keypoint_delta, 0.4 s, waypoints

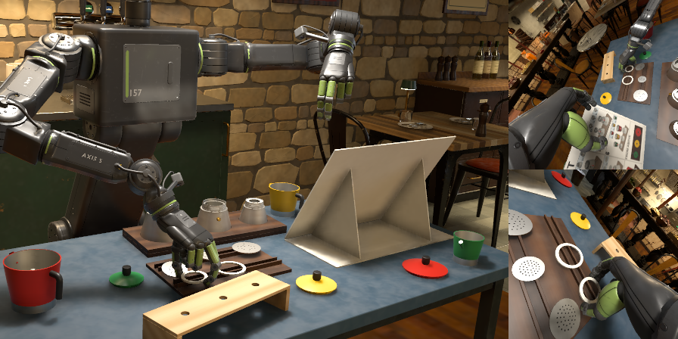R -90 542 1185, 3 100 -2, 92 -4 -38, 50, tips 15 14 125, 23 80 126, 6 79 126, -10 41 63, -21 40 56. L 182 235 1459, -1 100 1, 20 -1 98, 63, tips 15 -7 125, 24 -86 125, 7 -86 125, -10 -40 66, -22 -39 60. Base. Camera 567, 2 26 97, 100 -6 0

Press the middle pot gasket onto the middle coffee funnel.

R501478514513499493486500505t500504499i500498499m500497499r500500500l500500500 L500500501500500498501500498t500500500i500499500m500500500r500500500l501500499 B500500500
